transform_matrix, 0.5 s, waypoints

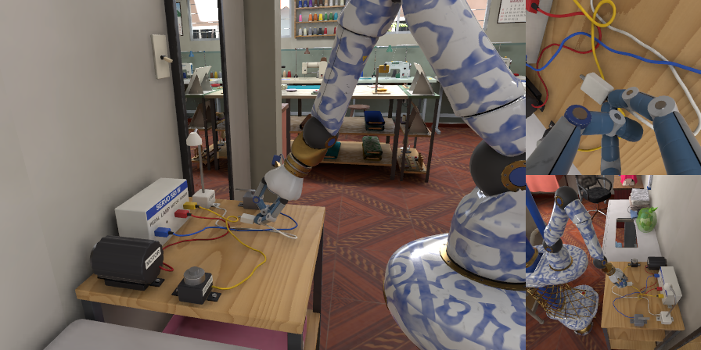R 502 -142 67, 55 2 -84, -84 0 -55, 8, tips 0 21 116, 7 -1 143, -7 -1 143. Base. Camera 298 601 448, 24 -91 -33, -97 -24 -3
matrix: 0.007 -0.836 0.549 0.502 -1.000 0.003 0.018 -0.142 -0.017 -0.549 -0.836 0.067; gripper: 0.008; thumb: 0.000 0.021 0.116; index: 0.007 -0.001 0.143; middle: -0.007 -0.001 0.143
base: 0.000 0.000 0.000

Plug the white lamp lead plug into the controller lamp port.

matrix: -0.003 -0.904 0.427 0.624 -0.999 0.026 0.048 -0.119 -0.054 -0.426 -0.903 0.067; gripper: 0.012; index: -0.010 -0.003 0.133; middle: 0.010 -0.003 0.133
